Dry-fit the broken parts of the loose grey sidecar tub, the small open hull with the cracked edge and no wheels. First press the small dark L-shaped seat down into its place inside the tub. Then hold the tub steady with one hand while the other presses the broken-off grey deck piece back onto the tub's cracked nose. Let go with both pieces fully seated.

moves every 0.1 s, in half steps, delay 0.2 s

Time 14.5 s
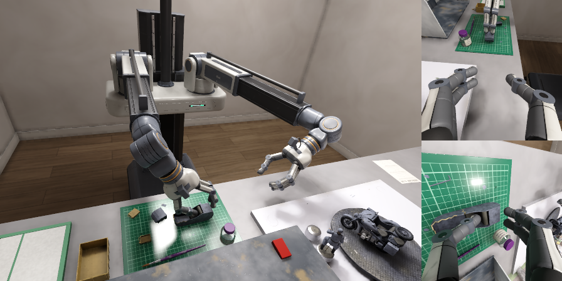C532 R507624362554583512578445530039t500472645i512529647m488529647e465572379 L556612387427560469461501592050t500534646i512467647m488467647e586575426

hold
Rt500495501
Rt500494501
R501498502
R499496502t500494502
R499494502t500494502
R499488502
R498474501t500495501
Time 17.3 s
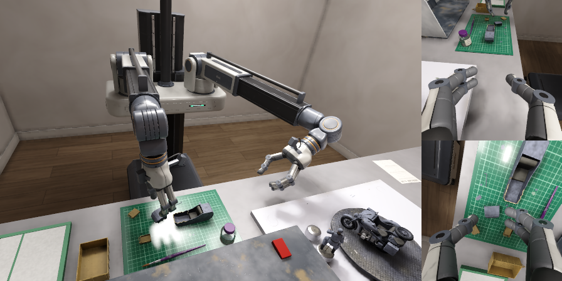C532 R477619360505600505566501424046t500467645i512531647m488531647e465560380 L556612387427560469461501592050t500534646i512467647m488467647e586575426

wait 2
R499508502
R498520501501500498500
R498528501
R498528501500502500500
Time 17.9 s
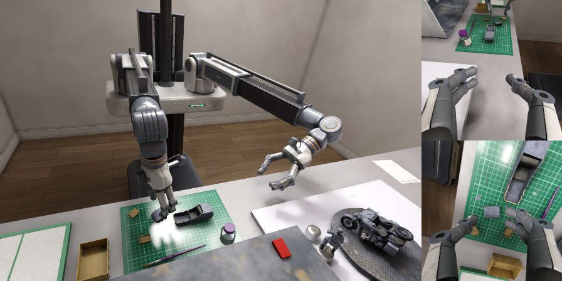C532 R477622360506600506566500425046t500467645i512531647m488531647e465562380 L556612387427560469461501592050t500534646i512467647m488467647e586575426

R499526502
R500520500500500500500
R500514500
R498508501
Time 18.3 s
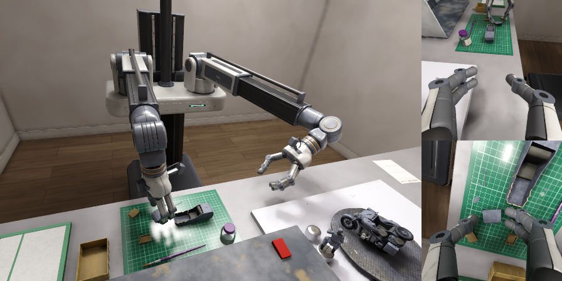C532 R477628360506600506565501424046t500467645i512531647m488531647e465567380 L556612387427560469461501592050t500534646i512467647m488467647e586575426

hold
R499498502
Rt500504500i500496500m500496500
Rt500505500i500495500m500495500
Rt500505500i500495500m500495500
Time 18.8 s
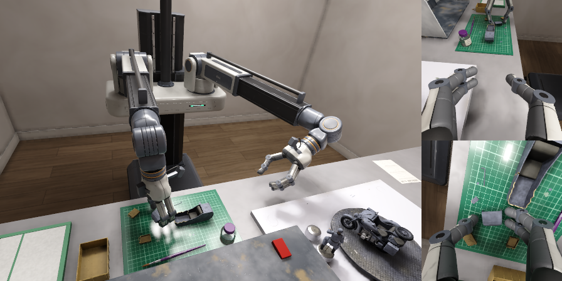C532 R477629360506600506565501424046t500467645i512530647m488531647e464568380 L556612387427560469461501592050t500534646i512467647m488467647e586575426

Rt500505500i500495500m500495500
Rt500505500i500495500m500495500
Rt500505500i500495500m500495500
Rt500501500i500499500m500499500
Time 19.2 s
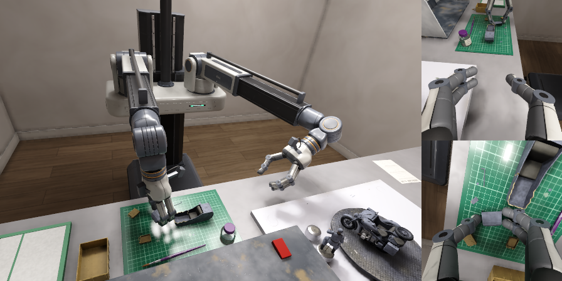C532 R477629360506600506565501424034t500474646i512524647m488525647e465568380 L556612387427560469461501592050t500534646i512467647m488467647e586575426

Rt500504499i500498499m500498499
Rt500507497i500495498m500495498
Rt500507498
Rt500507498
Ri500495499m500495499
hold
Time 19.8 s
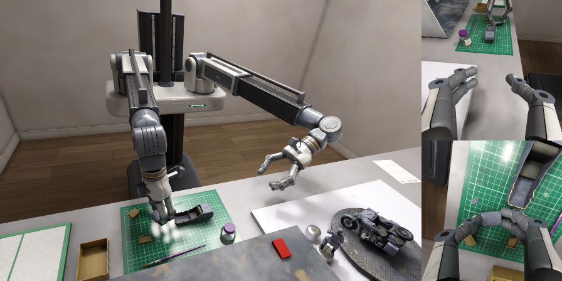C532 R477629360506600506565501424031t500475645i512523646m488523646e465568380 L556612387427560469461501592050t500534646i512467647m488467647e586575426

hold
R498478501 L485498494
R502460501500502500500 L469502485
R515458498500510500500 L452506478501500498500
R530464496498520499500 L441510473
R538470496496528499500 L436510470
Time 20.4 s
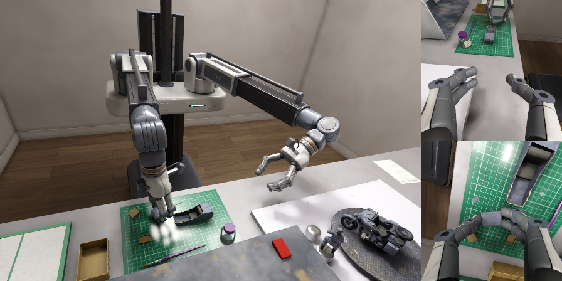C532 R478624359506600506564501423031t500475645i512523646m488523646e466563380 L552613384427560469461501592050t500534646i512467647m488467647e581576423

R542478497496534499500 L434508467
R541486495497532497500 L434508467498500499500
R535490495497528497500 L432510467
R528496497499518498500 L432510469
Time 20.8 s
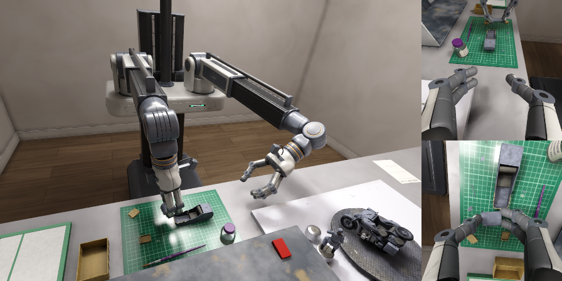C532 R486619358507600502546499411031t500475645i512523646m488523646e472559380 L538616377427561469462501592050t500534646i512467647m488467647e569578418

R519500499498510499500 L434510469499500498500
R508500500 L438510470
R504498501500502500500 L442508471
L456506480
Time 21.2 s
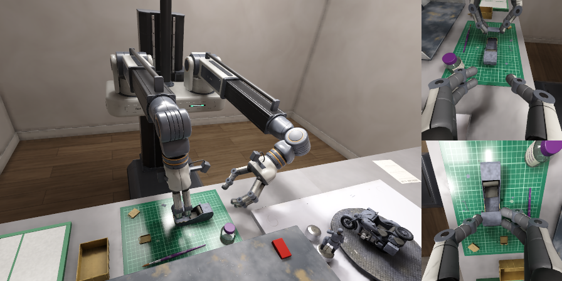C532 R492619357508600500535497406031t500475645i512523646m488523646e476559380 L524618370428562469462503592050t500534646i512467647m488467647e556580412

L470502488
L485498494
L494498498
hold
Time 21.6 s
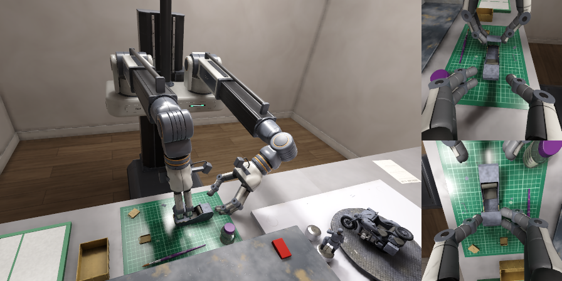C532 R492619357508600500534497406031t500475645i512523646m488523646e476559380 L515620366428562468462503592050t500534646i512467647m488467647e550581409

hold
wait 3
R499500502 L494504498
R499504502 L488512497
R502508501498498499500 L485518496
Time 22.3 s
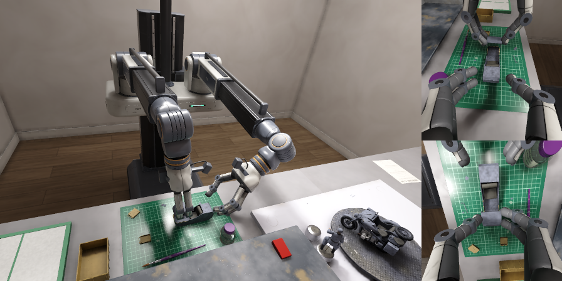C532 R492619357508600500534497406031t500475645i512523646m488523646e476560380 L515620366428562468462503592050t500534646i512467647m488467647e550582408

R502508501 L485518496
R501508502 L487516494
R499508502 L490514497
R499506502 L494510498
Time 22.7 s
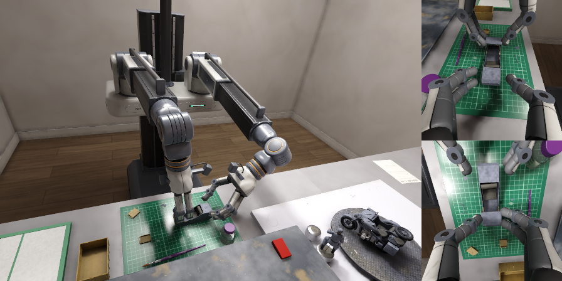C532 R493621357509600499535496406031t500475645i512523646m488523646e476561380 L512624365428562468462503592050t500534646i512467647m488467647e547585407

L496504499
L496500499
R499498502 L498498501
Lt500495500i500505500m500505500
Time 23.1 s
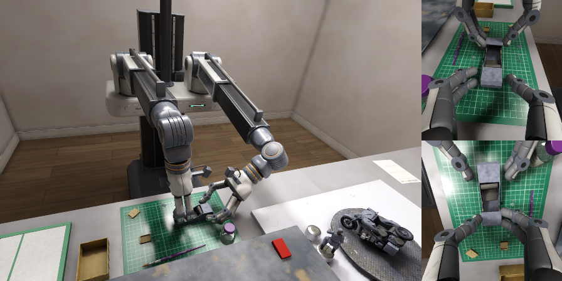C532 R493623357509600499535496406031t500475645i512523646m488523646e476562381 L511627364428562468462503592050t500534646i512467647m488467647e546587407

hold
Lt500495500i500505500m500505500
Lt500495500i500505500m500505500
Lt500495500i500505500m500505500
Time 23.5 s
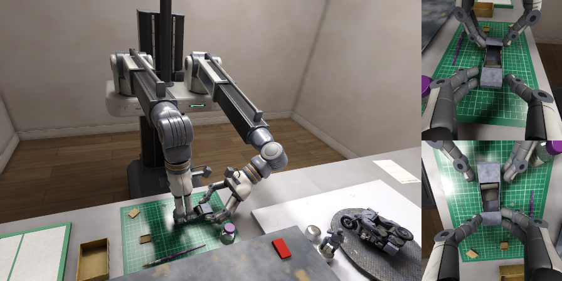C532 R493623357509600499535496406031t500475645i512523646m488523646e476563381 L510627364428562468462503592042t500530646i512471647m488471647e546587407

Lt500495500i500505500m500505500
Lt500495500i500505500m500505500
Lt500499500i500501500m500501500
Lt500496498i500503499m500503499
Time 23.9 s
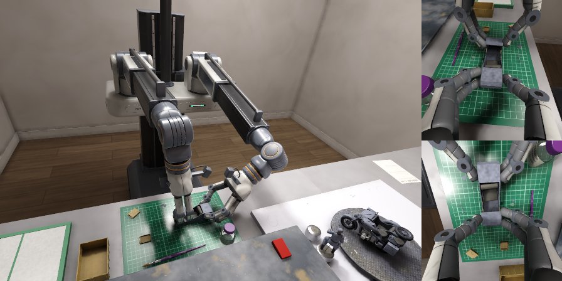C532 R493623357509600499535496406031t500475645i512523646m488523646e476563381 L511627364428562468462503592032t500525646i512476647m488476647e546587407

Lt500493497i500505498m500505498
hold
Lt500493498
Li500505499m500505499
hold
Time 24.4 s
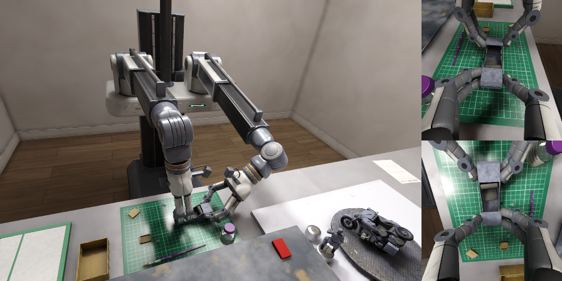C532 R493623357509600499535496406031t500475645i512523646m488523646e476563381 L511627364428562468462503592030t500524645i512477646m488476646e546587407

hold
R500502500
R500506500
R499506502502502501500
R499504502
R499502502500500500500
R498500501t500505499i500496499m500496499
